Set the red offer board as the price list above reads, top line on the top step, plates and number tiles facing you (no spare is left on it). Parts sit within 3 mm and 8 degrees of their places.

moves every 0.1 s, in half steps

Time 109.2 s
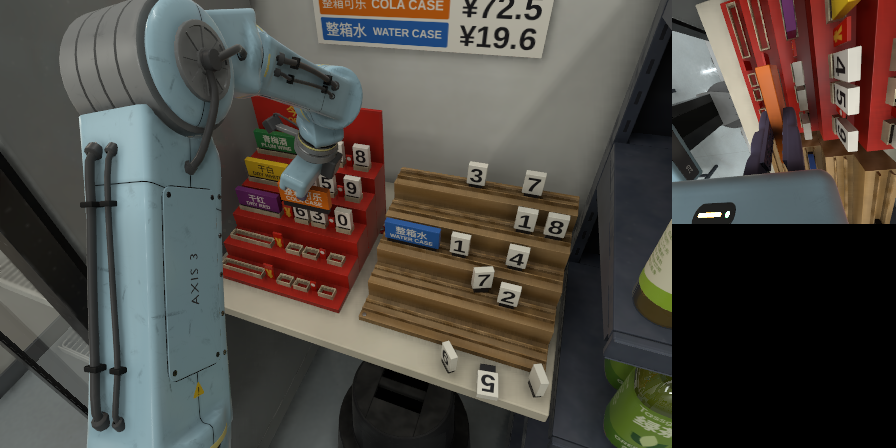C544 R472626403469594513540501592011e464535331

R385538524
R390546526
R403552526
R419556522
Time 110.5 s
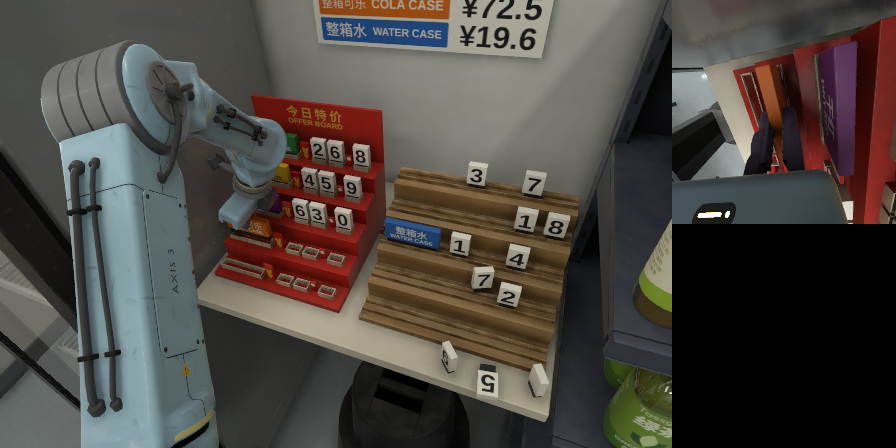C544 R443647410469594512540501592011e448546341

R500504500
R500508500
R500514500
R500516500
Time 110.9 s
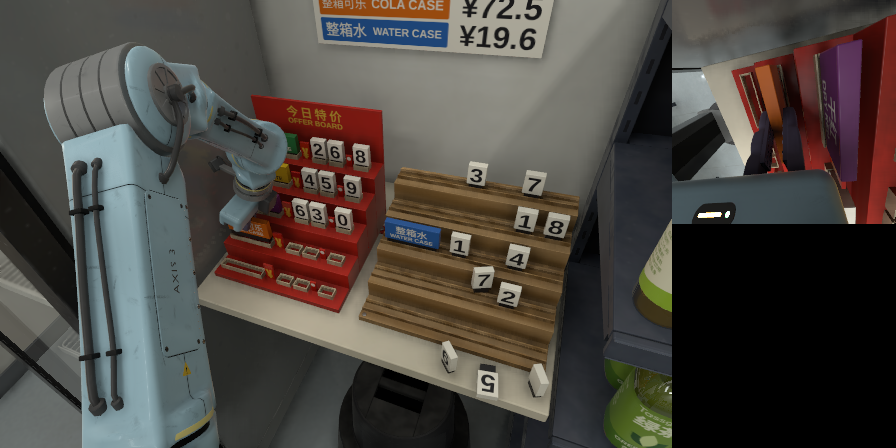C544 R443648410469594513540501592011e448547342

R500514500
R500510500
R500506500
hold
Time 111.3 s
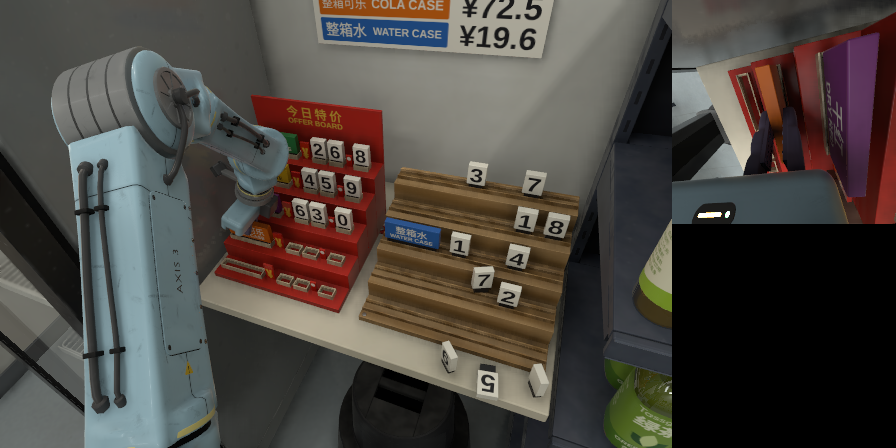C544 R443651410469594512540501592011e449549343

hold
R500502500501500502510
R500502500501500502509
hold
hold
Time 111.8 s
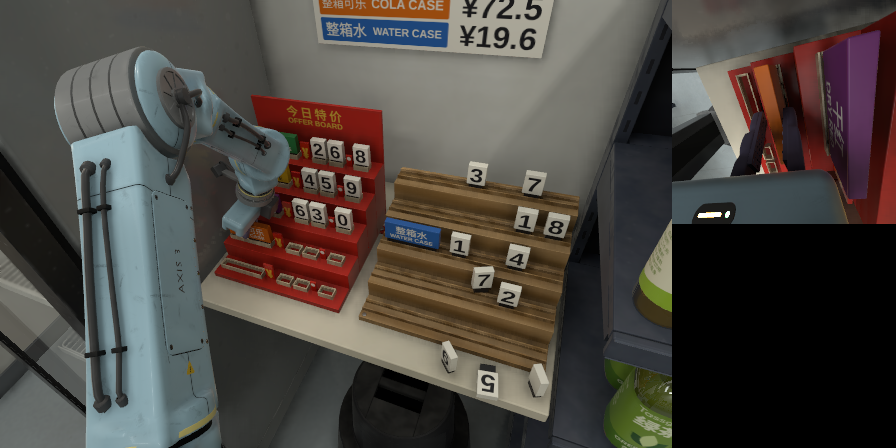C544 R443651410468594513540501592020e449549343

R500496500
R501492502
R501484502
R501476502
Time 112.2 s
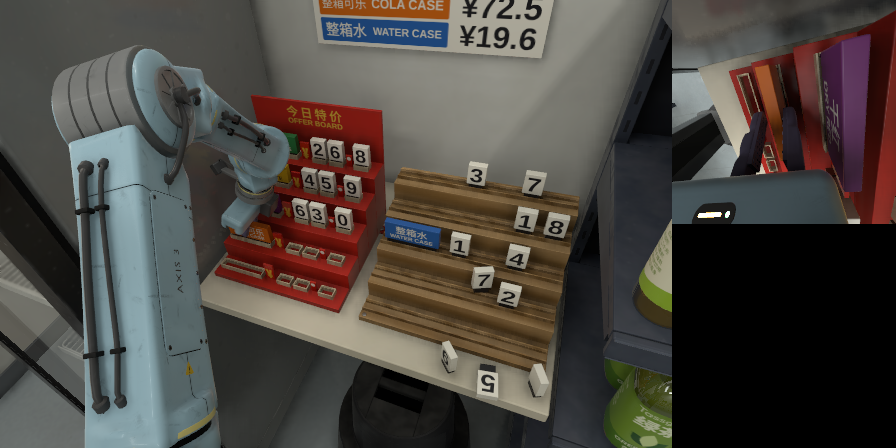C544 R443649410469594513540501592020e449548343

R502464499
R506454498
R515450494
R532456488499500498500
